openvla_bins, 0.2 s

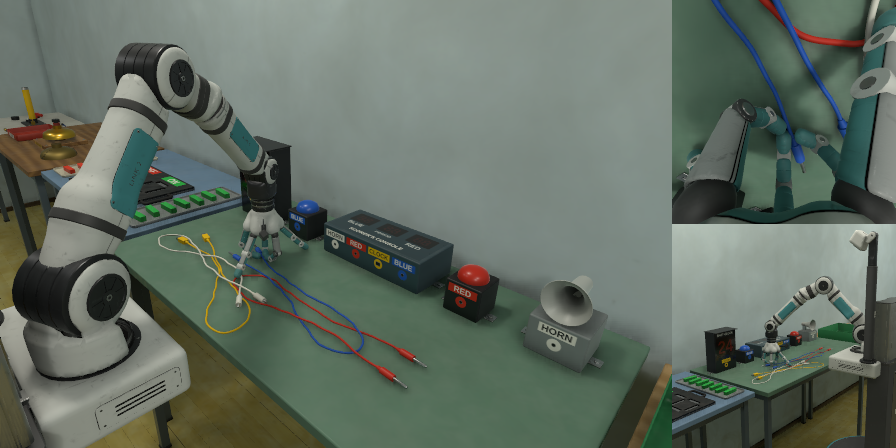R -191 95 1206, -2 91 41, -71 -30 64, 9, tips 0 -9 133, 113 -37 129, 13 16 132, -5 6 133, -112 -36 130. Base. Camera 582, 2 -91 -41

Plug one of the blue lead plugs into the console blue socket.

128 128 128 128 128 128 5 128 131 128 128 128 128 128 128 128 130 126 129 128 128 128 128 128 128
